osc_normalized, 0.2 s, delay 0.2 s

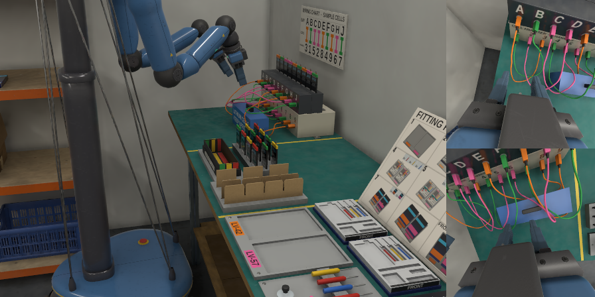R 491 10 196, 31 8 -95, -12 -99 -12, 38. L 511 250 180, 53 -2 -85, -4 -100 0, 48. Base. Camera -134 -1776 622, 28 89 -35, 96 -30 -1

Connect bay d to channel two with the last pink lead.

[-0.163, -0.104, 0.035, -0.059, -0.054, -0.011, -0.99, -0.164, 0.049, 0.078, -0.003, 0.085, 0.035, -1.00, 0.000, 0.000, 0.000]
